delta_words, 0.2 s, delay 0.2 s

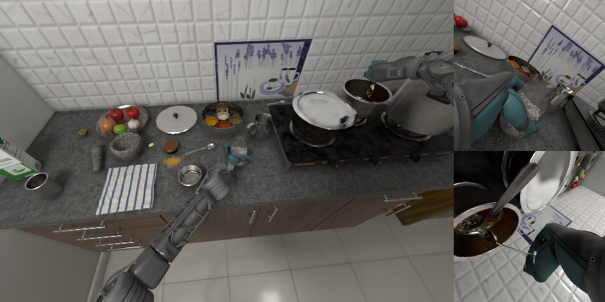R 550 333 650, 27 17 95, -87 47 16, 0, tips 18 39 107, 19 52 108, 7 46 62, -10 43 55. L 57 597 462, 77 38 52, 56 0 -83, 65, tips 16 -7 125, 20 -87 127, 4 -87 125, -13 -88 122. Base. Camera 657, 0 79 61, 100 0 0

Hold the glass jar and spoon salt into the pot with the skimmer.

R right 14 up 6 away 7 cw 8 tipleft 7t501509495i502491494m500500501r499500500 L right 0 tipaway 0 close 15t502463494i500512500m500518498r500505500 B500500500
